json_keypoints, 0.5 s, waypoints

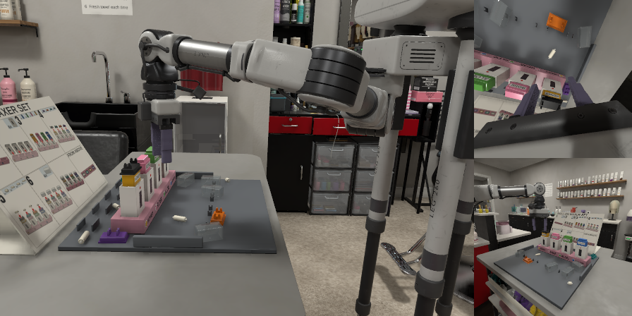R 728 98 176, 1 0 -100, -45 89 0, 58. Base. Camera 589 871 379, -3 -96 -26, -100 3 2
{"arm": {"points": [727.0, 97.7, 296.3, 745.6, 62.8, 176.4, 710.3, 132.4, 176.1]}, "base": [0.0, 0.0, 0.000]}

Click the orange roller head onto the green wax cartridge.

{"arm": {"points": [626.1, 82.7, 205.1, 656.5, 73.7, 85.0, 594.7, 91.5, 85.3]}}
